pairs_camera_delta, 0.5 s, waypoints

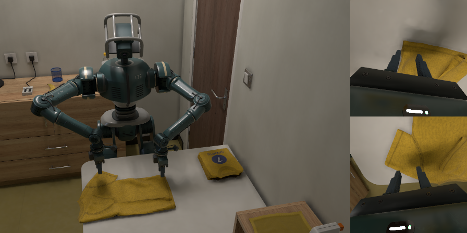R -399 276 1874, -4 86 51, 36 49 -79, 40. L -73 299 1918, -2 85 52, 24 51 -83, 39. Base. Camera 2077, 3 -86 -51

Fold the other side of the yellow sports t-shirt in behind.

R: position x=-7 y=+7 z=+62 rotation rx=+0.2 ry=-1.9 rz=-1.0 grip=-3 | L: position x=+0 y=+0 z=+0 | base forward=+0 left=+0 turn_left=+0.0
